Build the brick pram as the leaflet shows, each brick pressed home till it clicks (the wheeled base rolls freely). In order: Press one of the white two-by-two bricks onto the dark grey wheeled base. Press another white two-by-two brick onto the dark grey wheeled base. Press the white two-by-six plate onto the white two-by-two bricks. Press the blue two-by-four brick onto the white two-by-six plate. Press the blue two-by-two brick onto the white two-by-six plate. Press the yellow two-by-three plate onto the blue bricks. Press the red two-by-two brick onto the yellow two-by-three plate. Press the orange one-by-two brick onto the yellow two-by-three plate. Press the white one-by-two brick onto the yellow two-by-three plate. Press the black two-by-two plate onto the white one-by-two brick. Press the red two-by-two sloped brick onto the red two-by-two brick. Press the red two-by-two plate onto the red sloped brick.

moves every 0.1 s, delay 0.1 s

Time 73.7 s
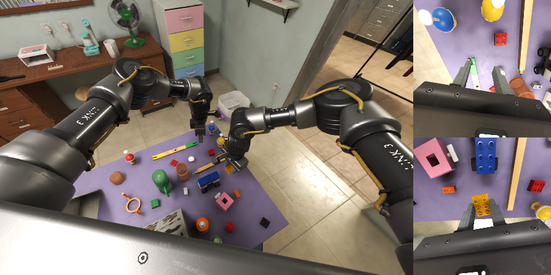C553 R522661327500600500443499582031e574562319 L493663373500600500506500400046e453563338

R451490482499510500500
R452496484500509500500
R463506489500507500500
R478513493500504500500
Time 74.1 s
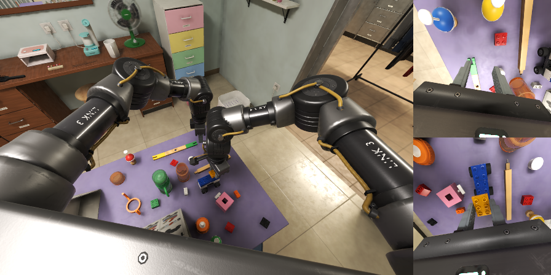C553 R504659320500600500454500589031e558563318 L493663373500600500506500400046e453563338

R490511497500502500500
R497505499
hold
hold
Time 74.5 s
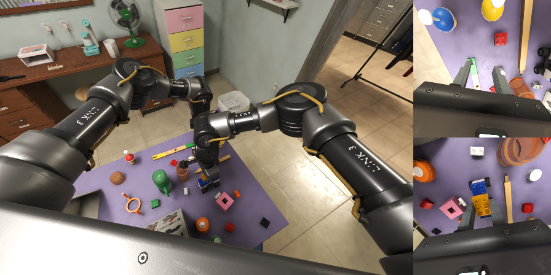C553 R501662319500600500456500590031e554565317 L493663373500600500506500400046e453563338

hold
R501507500
R501513499
R501513499
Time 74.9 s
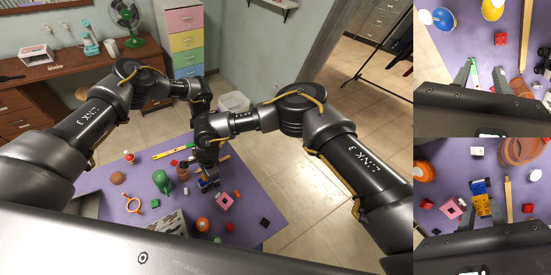C553 R502663319500600500455500590031e555567317 L493663373500600500506500400046e453563338

R500508500
R500504500
hold
hold
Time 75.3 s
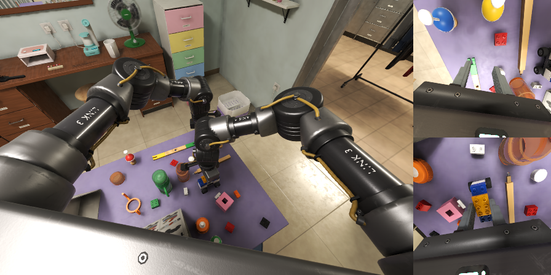C553 R502666319500600500455500590031e554569317 L493663373500600500506500400046e453563338

R500502500
R500503500500501500500
R500504500
R500504500
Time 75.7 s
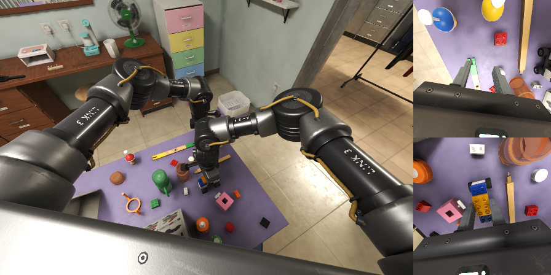C553 R502667319500600500456500590031e554569317 L493663373500600500506500400046e453563338

R500505500
R500507499
R500510500
R500512500
